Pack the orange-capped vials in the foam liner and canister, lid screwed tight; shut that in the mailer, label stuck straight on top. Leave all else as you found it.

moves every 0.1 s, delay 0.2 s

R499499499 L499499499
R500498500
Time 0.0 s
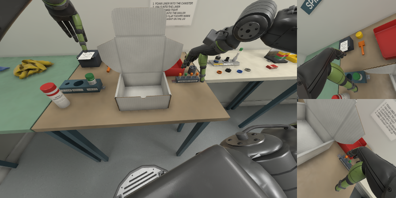C548 R549563346500600500458500591096t515488623i521606624m504606625r487607622l472604602e619524279 L439537357500600500542500409096t515512623i521394624m504394625r487393622l472396602e413525277 E475548

R503497503501501501500
R507496507501502501500e503508501
R512494512502503502500e504514503
R516494516502505503500e505519504
R519494520502506504500e505523506
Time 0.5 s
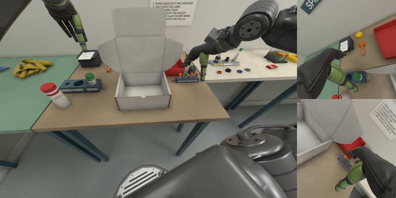C548 R550563347499600500459499591096t515488623i521606624m504606625r487607622l472604602e620525279 L438537357500600500541500409096t515512623i521394624m504394625r487393622l472396602e413525277 E475548

R522496524502506504500e504526509
R523497526502505503500e502526512
R522499527501505503500e500527515
R519502528500505503500e497527519
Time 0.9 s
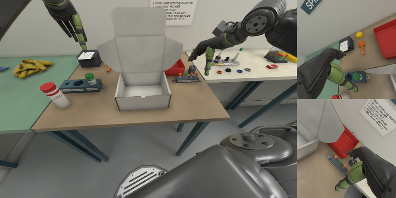C548 R559560357493600504467494594096t515488623i521606624m504606625r487607622l472604602e622535281 L438536357500600500541500409096t515512623i521394624m504394625r487393622l472396602e413525277 E475548

R515503529500504501500e494524523
R511503528499504500500e490521526
R507503527498503499500e487517527
R503502526498501498500e485511527 Le501499501
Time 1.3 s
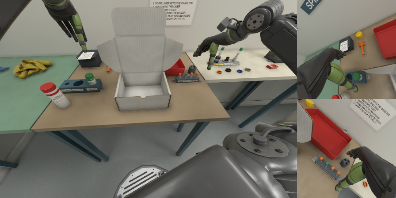C548 R567561369489599505473492596096t515488623i521606624m504606625r487607622l472604602e620547290 L438536357499600500542500409096t515512623i521394624m504394625r487393622l472396602e413525277 E475548

R500499524499501497500e484506526
R498495521499501496500e484501524 Le502500501
R496495517499500495500e484498522
R496492514499500495500e486496517 Le502499501
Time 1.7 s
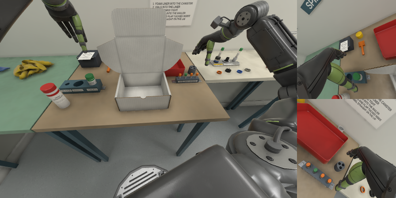C548 R570562382491600502477496597096t515488623i521606624m504606625r487607622l472604602e614553302 L438537357500600500542500409096t515512623i521394624m504394625r487393622l472396602e413526277 E475548

R496493510499500496500e487494514
R497493507500500497500e491495510 L500499498
R498494504501500498500
R499496501
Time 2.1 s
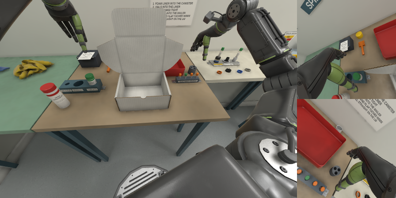C548 R569561389497600500477500597096t515488623i521606624m504606625r487607622l472604602e607551310 L438537357500600500542500409096t515512623i521394624m504394625r487393622l472396602e413526277 E475548

R499498499500500499500
hold
hold
hold
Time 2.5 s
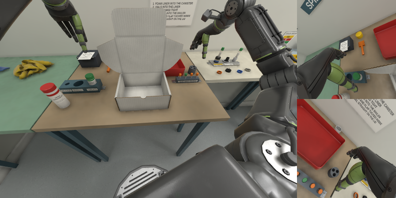C548 R568559391500600500477500597096t515488623i521606624m504606625r487607622l472604602e606550312 L438537357500600500542500409096t515512623i521394624m504394625r487393622l472396602e413525277 E475548

hold
hold
R499497498
hold
R499498498
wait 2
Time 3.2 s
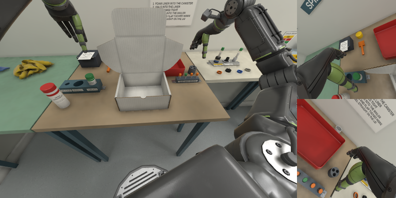C548 R568559391500600500477500597096t515488623i521606624m504606625r487607622l472604602e606550312 L438537357500600500542500409096t515512623i521394624m504394625r487393622l472396602e413525277 E475548

R500497499 L500497499
R500492499e500493500 L500492499e502494501
R499484498e501484499 L499485498e501486501
R499476498e500479500 L499478498e501480500
R499472498e498478502 L499473498e503476500
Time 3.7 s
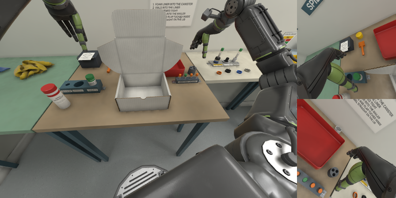C548 R568559391500600500477500597096t515488623i521606624m504606625r487607622l472604602e606550312 L439536357500600500541500409096t515512623i521394624m504394625r487393622l472396602e413525277 E475548

R499474499e498479502 L499473499e503476501
R500477499e500479500 L499477499e502478501
R500479499e500479499 L500479498e501480501
R500480499e501480499 L500481498e500481500
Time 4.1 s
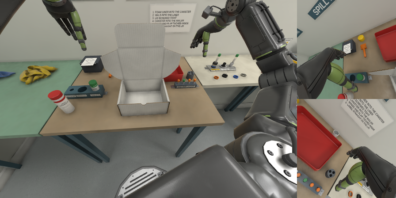C548 R568557390500600500477500597096t515488623i521606624m504606625r487607622l472604602e605551312 L438535357500600500541500409096t515512623i521394624m504394625r487393622l472396602e414526277 E475548

R499485498e502482498 L499486498e498484500
hold
hold
R500499499
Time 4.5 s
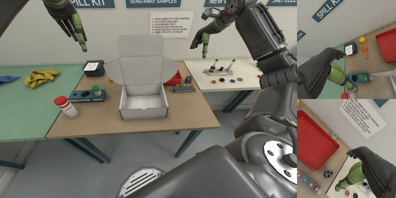C548 R568558390500600500477500597096t515488623i521606624m504606625r487607622l472604602e606550312 L438536357499600500542500409096t515512623i521394624m504394625r487393622l472396602e413526277 E475548

hold
hold
E503500
E521499
E550497
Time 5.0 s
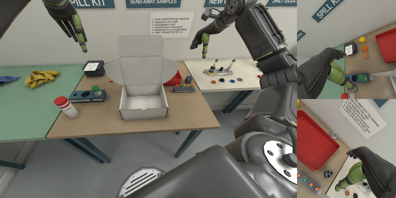C548 R568558390500600500477500597096t515488623i521606624m504606625r487607622l472604602e606549311 L438536357500600500542500409096t515512623i521394624m504394625r487393622l472396602e413525277 E475548

E576495
E586494
E574495
E546497
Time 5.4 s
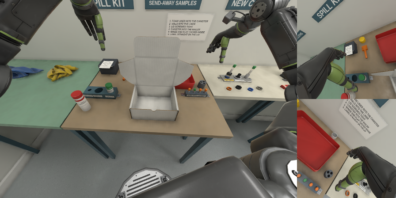C548 R587559381500600500489500599096t515488623i521606624m504606625r487607622l472604602e615550298 L454537364500600500530500405096t515512623i521394624m504394625r487393622l472396602e419525287 E482547

hold
hold
hold
hold
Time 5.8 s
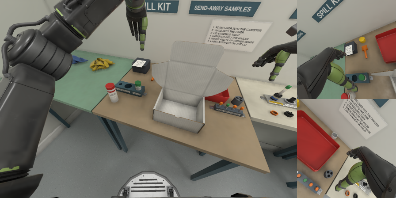C546 R628559349500600500519500598096t515488623i521606624m504606625r487607622l472604602e630550261 L496537371500600500501500400096t515512623i521394624m504394625r487393622l472396602e440526308 E499546

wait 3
Rr500497501
Ri501500500m501500500r500476499l501488505
Ri502500500m502500500r501442481l505457504
Ri502500500r502441455l507438480
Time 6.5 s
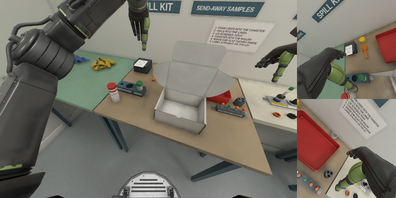C546 R629559347500600500519500598096t515488623i521606624m504606625r487604622l472604602e630550260 L497537371500600500500500400096t515512623i521394624m504394625r487393622l472396602e440526309 E500546

Rr503464451l505451456
Rl503479459
hold
Rl500502493
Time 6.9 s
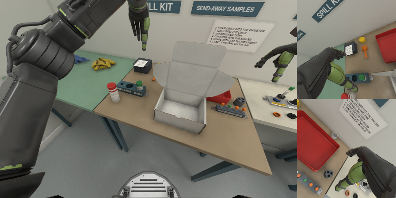C546 R629559347500600500520500598096t515488623i523606624m506606625r490540575l479538574e630550260 L497537371500600500500500400096t515512623i521394624m504394625r487393622l472396602e440526309 E500546

Rr500500498
Rr500500498l500501497 Lr500504501
Rr500500496 Li501500500m501500500r500524499l501512505
Li502500500m502500500r501557481l504543504
Li502500500r502559455l507562480
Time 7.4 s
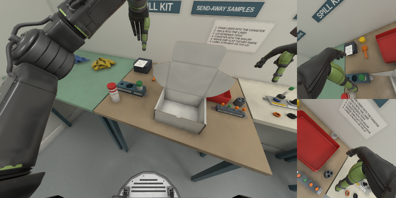C546 R629559347500600500519500598096t515488623i523606624m506606625r490540569l478539561e630550260 L497537371500600500500500400096t515512623i521394624m504394625r488394622l472396602e440526309 E500546

Lr503537450l505549456
Lr501510468l502521458
Lr501501489l500501477
Lr500501497l501499495
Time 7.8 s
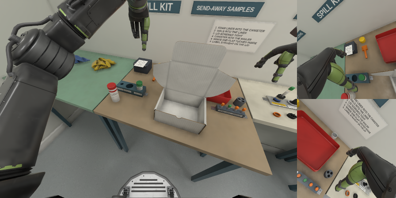C546 R629559347500600500519500598096t515488623i523606624m506606625r490540566l479539560e630550260 L497537371500600500500500400096t515512623i523394624m506394625r490460581l478460584e440526309 E500546

R498499500500501500500t500508501i500489501m500492500 L497499499t500492501i500511501m500508500r500499496l501499497
R497499502501502501500t500512501i500485501m500488500 L492500499501499500500t500488501i500513501m500512500
R495500505502504503500t500513501i501487500m500488500 L484503499501498500500t500492501i501506500m500512500r500499498
R491502510502507505500t500511500i501496500m500488500 L472506500501497500500t500495500i501503500m500505500l500500499
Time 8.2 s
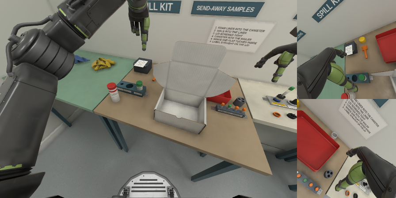C546 R629559348500600500520500598096t515488623i523605624m506606625r490540566l479539560e630550260 L497537371500600500500500400096t515512623i523395624m506394625r490461569l479461562e440526309 E500546

R488504515503509506500t500506500i500496500m500495500 L462508500501496500500t500493501i500504500m500502500
R486505519504511508500t500504500m500496500 L454510501502495500500t500499500i500502500m500501500
R485505521504513509500t500506500i500495500r500501499l500500499 L449511501502495500500t500493501i500503501m500505500r500500499l500500499
R484505522504514509500t500501500i500499500r500501500 L447511501502494500500t500501500i500499500m500501500r500500499l501500500e459512489
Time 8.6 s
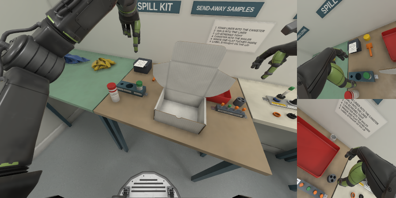C546 R625561353493600503530499596070t515505624i524590625m506589625r490540566l479539560e629551263 L486540372499600502504502400078t515500625i524407625m506407625r490460566l479461560e430529309 E500546

R484505521504513509500 L447512500502494500500r500499500
R487505518504511508500 L448512500502494500500t500503499r500500501
R489504515503509506500i500501500 L448512501502495500500
R492502510502507504500 L448511501502495501500
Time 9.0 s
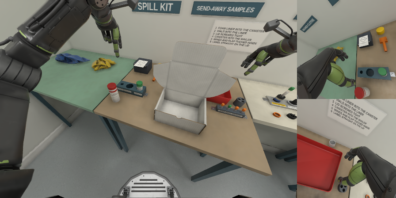C546 R618564363480597512548499588065t515507624i524586625m506588625r490541566l478539559e627552269 L463546373499600506513506401074t515497625i524408626m506409625r490460566l479461560e413535304 E500546

R495501505502504503500 L449511500502494501500
R498499501 L455510500502495500500
L463508500502496500500e482505487
R499499499 L474505500501497500500
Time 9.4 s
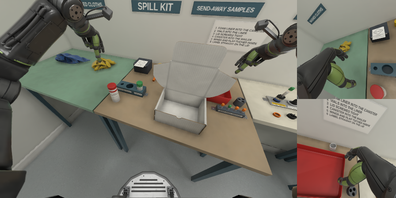C546 R615565368475595517557500582066t515506624i524587625m506588625r490541566l478539559e626554272 L444550374498600508520508402076t515499624i524408625m506408625r490460566l479461560e399542297 E500546

L485502499
L493501499500499500500
hold
hold
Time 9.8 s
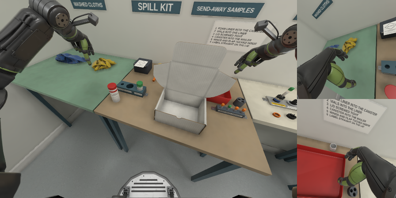C546 R615566368474595518557500582066t515506624i524587625m506588625r490541566l478539559e626554272 L429554374498599510525510404076t515499624i524408625m506408625r490460566l479461560e393544293 E500546

hold
hold
hold
L499498498
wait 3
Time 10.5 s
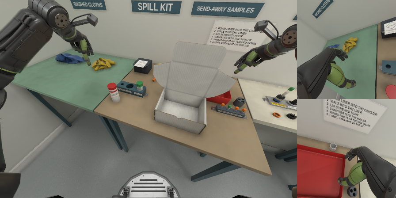C546 R615566368474595518557500582066t515506624i524587625m506588625r490541566l478539559e626554272 L429554374498599510526510404076t515499624i524408625m506408625r490460566l479461560e392544292 E500546

B504499494
B514497481
B526494464
B536491450
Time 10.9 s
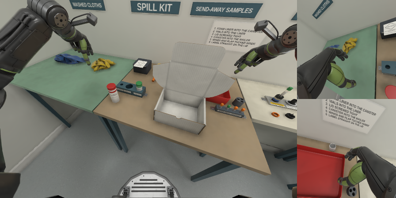C546 R615565369475595518557500582066t515506624i524587625m506588625r490541566l478539559e626554273 L428554374498599510526511404076t515499624i524408625m506408625r490460566l479461560e392544292 E500546

B544489440
B547488435
B547487434
B543488439
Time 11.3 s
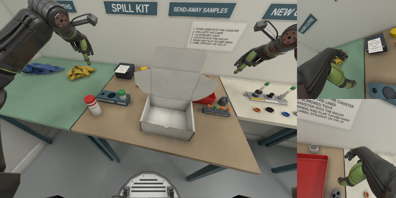C546 R615565369475595518557500582066t515506624i524587625m506588625r490541566l478539559e626554272 L429554374498599510526510404076t515499624i524408625m506408625r490460566l479461560e393544293 E500546

B537491449
B527493462
B516496478
hold
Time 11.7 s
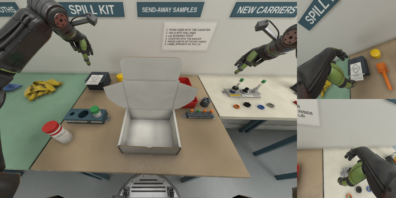C547 R615566368474595518557500582066t515506624i524587625m506588625r490541566l478539559e624554270 L428554373498600510526510404076t515499624i524408625m506408625r490460566l479461560e390544288 E500546

hold
hold
hold
hold
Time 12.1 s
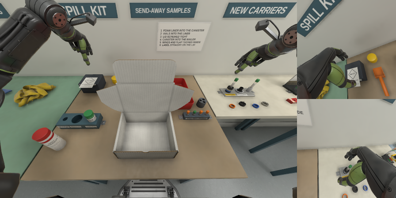C546 R615565368474595518557500582066t515506624i524587625m506588625r490541566l478539559e626554271 L428554373498599510526511404076t515499624i524408625m506408625r490460566l479461560e392544292 E500546

hold
hold
hold
R499497498 L499498498
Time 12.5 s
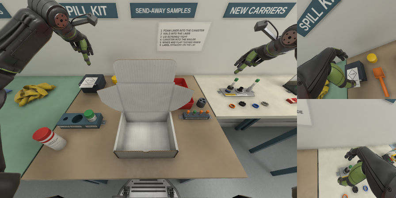C546 R615566369474595518557500582066t515506624i524587625m506588625r490541566l478539559e626554271 L428554374498599510526510404076t515499624i524408625m506408625r490460566l479461560e392544292 E500546

hold
R497500500 L500501501
R493502503 L501505503
R485505507501501501500 L503511507500499500500
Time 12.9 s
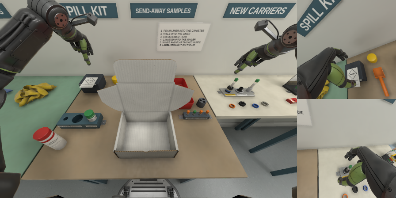C546 R615565369474595518557500582066t515506624i524587625m506588625r490541566l478539559e626554272 L429554374498599510526510404076t515499624i524408625m506408625r490460566l479461560e392544292 E500546

R476508511501503501500 L506519512
R468511516501503501500 L509526518500499500500
R461514520502504502500 L511532523500498500500
R456516522502504502500 L512537525500498500500
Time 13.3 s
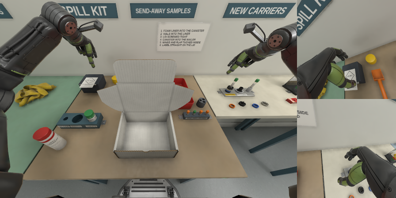C546 R607569373474594520559500580066t515506624i524587625m506588625r490541566l478539559e624555275 L431561379498599510527510404076t515499624i524408625m506408625r490460566l479461560e394546294 E500546

R454517522502504502500 L513538526501498500500
R455517522502504502500 L513538526501498500500
R455516522502504502500e475505526 L513537526501497500500e524513514
R455516522503505502500 L512535524e525511514
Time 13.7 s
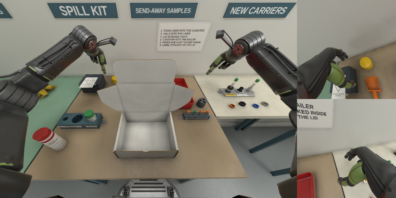C546 R588577383472593524564500577066t515506624i524587625m506588625r490541566l478539559e616559285 L437577391498600510530510405076t515499624i524408625m506408625r490460566l479461560e402553300 E500546

R456516522503505501500 L511530520501498501500e524509512
R455517522502504501500 L508523516
R455517522502504502500 L505515511500499500500
R455516522502504502500 L503508506
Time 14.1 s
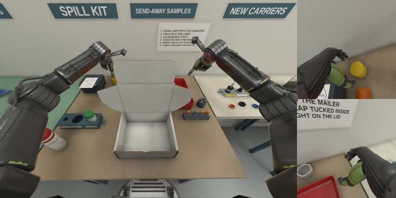C546 R568585393471591528569499572066t515506624i524587625m506588625r490541566l478539559e605561296 L442592401496599510533510406076t515499624i524408625m506408625r490460566l479461560e412558306 E500546

R455516521502504502500 L501503501
R458515520503504502500
R463514518502504501500
R471511514502503501500
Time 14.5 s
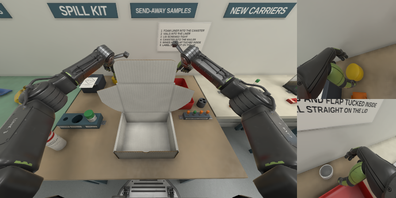C546 R551591403470590532573500568066t515506624i524587625m506588625r490541566l478539559e587565306 L443596404497600509534510406076t515499624i524408625m506408625r490460566l479461560e417559307 E500546

R480506509502502501500
R489504505 L501498499
hold
hold
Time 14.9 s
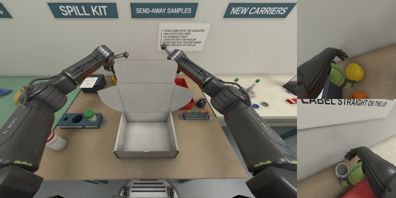C546 R537597410470588536576500565066t515506624i524587625m506588625r490541566l478539559e573566310 L443596403497599509534510406076t515499624i524408625m506408625r490460566l479461560e417559307 E500546

hold
R500499499500501500500
hold
hold
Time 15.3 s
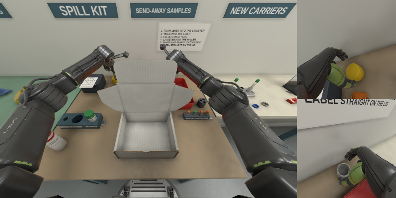C546 R537597411470588536576500565066t515506624i524587625m506588625r490541566l478539559e571566311 L443596404497599509534510406076t515499624i524408625m506408625r490460566l479461560e417559307 E500546

R501498498
hold
L501498499
hold
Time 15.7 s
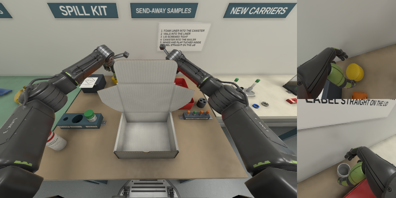C546 R536597411470588536577500564066t515506624i524587625m506588625r490541566l478539559e570566311 L443596404497599509534510406076t515499624i524408625m506408625r490460566l479461560e417559307 E500546

hold
hold
R501501500t500502500i500499500m501499500 L501500499t500498500i500501500m500501500
R501503502t500508500i500496500m500496500r500500499 L500503499t500492501i500503501m500503500r500500499l500500499
R501508503t500503500i500498500m500498500r500499500e496498500 L500508499t500495500i500505500m500504500l499500500
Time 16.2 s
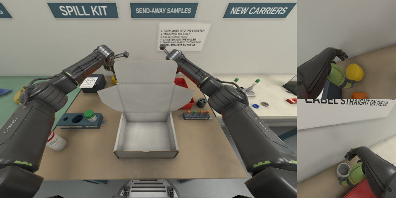C546 R536597411470588536577500564066t515506624i524587625m506588625r490541566l478539559e570566311 L443596404497599509534510406076t515499624i524408625m506408625r490460566l479461560e417559308 E500546

R502512502t500509500i500495500m500495500r500500498l500500499e496502500 L499512499t500494500i500503500l500500499
R502514501t500498500i500499500m500499500r500500501l500500501e495507500 L499514499t500500499l500500501
R500516500i500501500r500500501e496507498 L500515499t500501500r500500501
R500513499t500495500i500502500 L501512499
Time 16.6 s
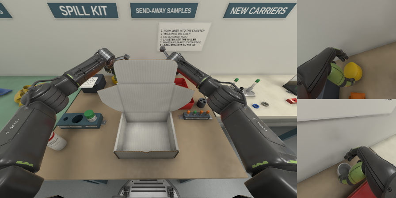C546 R537602412470588536577500564055t515514624i524583625m506584625r490540565l478539559e569566311 L443600404497599509534510406065t515492624i524412626m506412625r490460566l479461559e417561307 E500546

R500508498 L501507499
Ll500500499
L500499498
hold
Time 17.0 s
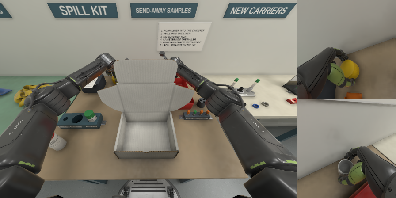C546 R537607412470588536577500564060t515509624i524584625m506584625r490540566l478539560e569569311 L443605404497600509534510406067t515494624i524412626m506412625r490460566l479461560e418564307 E500546

R501499499t500505500i500495500m500495500 Lt500495500i500504500m500505500
hold
Rt500505500i500495500m500495500 Li500504500m501505500
Rt500504500i500495500m500495500 Lt500496500i500504500m501505500
